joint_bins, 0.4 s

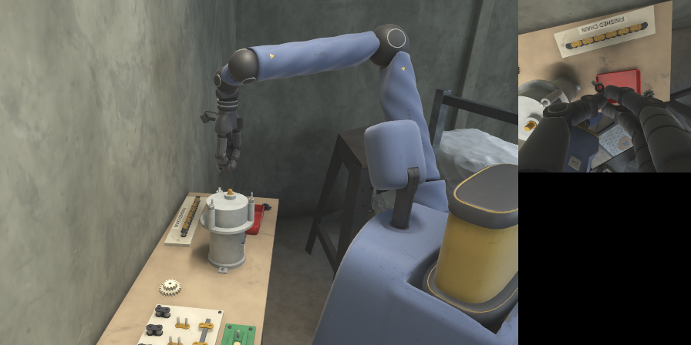R joints 155 11 -121 100 -65 60 -122, 619 41 228, -1 0 -100, 45 -90 0, 0, tips 0 -8 176, 15 9 178, -15 5 176. Torso joints 301. Base. Camera -308 811 695, 66 -65 -38, -69 -72 4

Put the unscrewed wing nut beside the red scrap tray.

110 137 114 120 121 110 107 0 128 128 128 128 128 128 128 128 128 128 128 128 128
